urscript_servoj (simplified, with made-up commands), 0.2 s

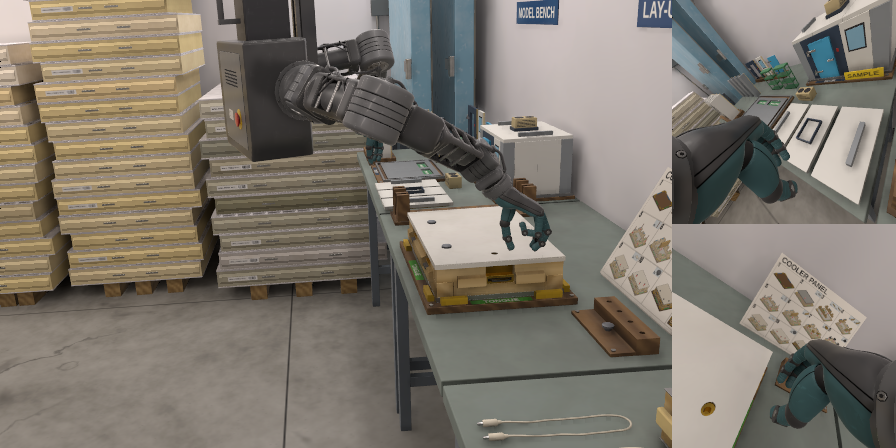R joints 55 94 -82 125 36 -51 78, 433 -444 158, 0 1 -100, 93 -38 0, 34, tips 15 22 124, 23 71 125, 6 72 125, -10 40 66. L joints 103 -22 125 114 -45 -40 -79, 476 503 175, 1 0 -100, -77 -64 -1, 30, tips 15 -24 124, 21 -69 125, 4 -69 125, -13 -69 122. Torso joints 449. Base. Camera -388 -1622 657, 30 91 -30, 94 -33 -6
right: servoj([0.9541, 1.6382, -1.4344, 2.1753, 0.6257, -0.8861, 1.3554])
right: rq_move(165)
right: set_thumb([0.015, 0.022, 0.124])
right: set_index([0.023, 0.071, 0.125])
right: set_middle([0.006, 0.072, 0.125])
right: set_ring([-0.010, 0.040, 0.066])
left: servoj([1.7984, -0.3855, 2.1777, 1.9902, -0.7860, -0.7061, -1.3710])
left: rq_move(174)
left: set_thumb([0.015, -0.024, 0.124])
left: set_index([0.021, -0.069, 0.125])
left: set_middle([0.004, -0.069, 0.125])
left: set_ring([-0.013, -0.069, 0.122])
set_torso([0.449])
set_base([0.000, 0.000, 0.0000])

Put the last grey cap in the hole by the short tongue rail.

right: servoj([0.9677, 1.5561, -1.4019, 2.0879, 0.6394, -1.1033, 1.5751])
right: set_thumb([0.015, 0.023, 0.124])
right: set_index([0.024, 0.070, 0.126])
right: set_ring([-0.010, 0.040, 0.065])
left: set_index([0.021, -0.070, 0.125])
left: set_ring([-0.012, -0.070, 0.122])
set_base([0.000, 0.000, -0.0001])
